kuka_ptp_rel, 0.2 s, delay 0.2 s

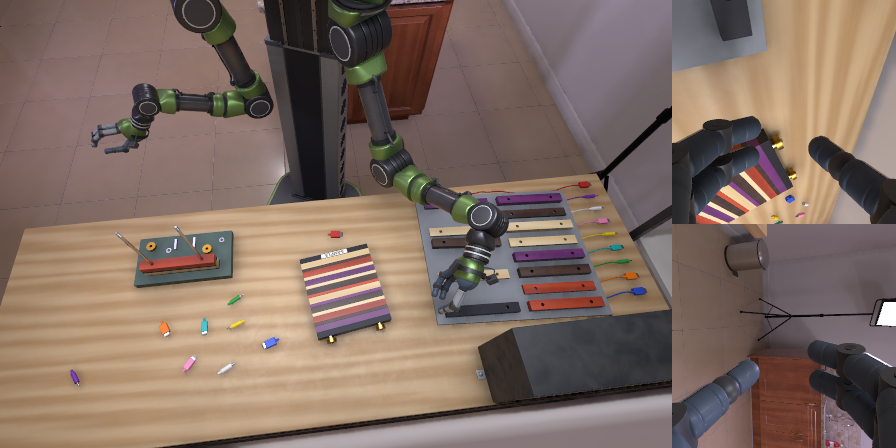R joints 50 -20 135 0 -80 0, 359 -551 968, 62 -74 -26, 17 -20 97, 34, tips 0 -26 146, 12 25 146, -12 25 146. L joints 56 23 95 55 -76 149, 530 596 989, 48 -25 -84, 88 22 43, 34, tips 0 26 146, 12 -24 146, -12 -25 146. Torso joints 608. Base. Camera 878 431 1923, -45 -15 -88, -32 95 0

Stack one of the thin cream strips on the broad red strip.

R: GRIP(34.0)
L: PTP_REL {A1 0.88, A2 -0.66, A3 0.96, A4 -10.33, A5 -2.83, A6 -1.01}
L: GRIP(33.7)
